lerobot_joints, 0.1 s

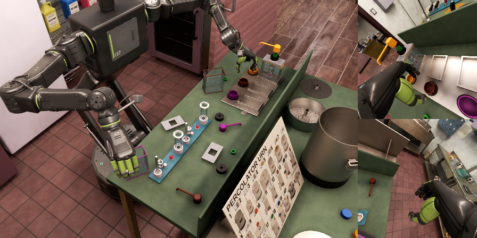R joints 107 67 -96 98 -112 76 -126, 541 -396 264, 1 0 -100, 93 -37 1, 50, tips 15 14 124, 21 79 125, 4 80 125, -12 80 122, -27 82 109. L joints 75 73 -86 109 45 -85 96, 466 438 105, 0 2 -100, -58 -82 -1, 57, tips 15 -11 124, 24 -82 125, 6 -83 125, -10 -40 66, -21 -39 60. Torso joints 395. Base. Camera 1033 -721 1066, -45 52 -73, 76 65 -1
{"right_j1.pos": 106.9, "right_j2.pos": 67.0, "right_j3.pos": -95.8, "right_j4.pos": 97.6, "right_j5.pos": -111.9, "right_j6.pos": 75.7, "right_j7.pos": -126.1, "right_grip.pos": 52, "right_thumb_x.pos": 15.0, "right_thumb_y.pos": 14.2, "right_thumb_z.pos": 124.1, "right_index_x.pos": 21.0, "right_index_y.pos": 79.4, "right_index_z.pos": 125.2, "right_middle_x.pos": 4.1, "right_middle_y.pos": 79.7, "right_middle_z.pos": 125.4, "right_ring_x.pos": -12.4, "right_ring_y.pos": 79.9, "right_ring_z.pos": 121.8, "right_little_x.pos": -27.2, "right_little_y.pos": 81.7, "right_little_z.pos": 109.1, "left_j1.pos": 75.4, "left_j2.pos": 72.8, "left_j3.pos": -86.5, "left_j4.pos": 109.3, "left_j5.pos": 44.6, "left_j6.pos": -85.0, "left_j7.pos": 96.2, "left_grip.pos": 59, "left_thumb_x.pos": 15.0, "left_thumb_y.pos": -10.9, "left_thumb_z.pos": 124.1, "left_index_x.pos": 23.8, "left_index_y.pos": -82.1, "left_index_z.pos": 125.1, "left_middle_x.pos": 6.1, "left_middle_y.pos": -82.8, "left_middle_z.pos": 125.5, "left_ring_x.pos": -9.8, "left_ring_y.pos": -40.1, "left_ring_z.pos": 65.6, "left_little_x.pos": -21.5, "left_little_y.pos": -39.2, "left_little_z.pos": 59.7, "t1.pos": 394.6, "forward.pos": 0.0, "left.pos": 0.0, "turn_left.pos": 0.0}

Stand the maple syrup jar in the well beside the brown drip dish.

{"right_j1.pos": 106.9, "right_j2.pos": 67.0, "right_j3.pos": -95.8, "right_j4.pos": 97.6, "right_j5.pos": -111.9, "right_j6.pos": 75.7, "right_j7.pos": -126.2, "right_grip.pos": 53, "right_thumb_x.pos": 15.1, "right_thumb_y.pos": 14.8, "right_thumb_z.pos": 124.5, "right_index_x.pos": 20.9, "right_index_y.pos": 79.7, "right_index_z.pos": 125.2, "right_middle_x.pos": 4.0, "right_middle_y.pos": 79.5, "right_middle_z.pos": 125.4, "right_ring_x.pos": -12.5, "right_ring_y.pos": 80.6, "right_ring_z.pos": 121.7, "right_little_x.pos": -27.1, "right_little_y.pos": 81.8, "right_little_z.pos": 109.1, "left_j1.pos": 78.3, "left_j2.pos": 73.8, "left_j3.pos": -83.7, "left_j4.pos": 116.7, "left_j5.pos": 47.6, "left_j6.pos": -92.6, "left_j7.pos": 97.1, "left_grip.pos": 95, "left_thumb_x.pos": 15.0, "left_thumb_y.pos": 12.1, "left_thumb_z.pos": 123.1, "left_index_x.pos": 23.8, "left_index_y.pos": -102.1, "left_index_z.pos": 125.1, "left_middle_x.pos": 6.1, "left_middle_y.pos": -105.8, "left_middle_z.pos": 125.5, "left_ring_x.pos": -9.8, "left_ring_y.pos": -40.2, "left_ring_z.pos": 65.2, "left_little_x.pos": -20.8, "left_little_y.pos": -39.0, "left_little_z.pos": 59.4, "t1.pos": 394.6, "forward.pos": 0.0, "left.pos": -0.2, "turn_left.pos": 0.0}
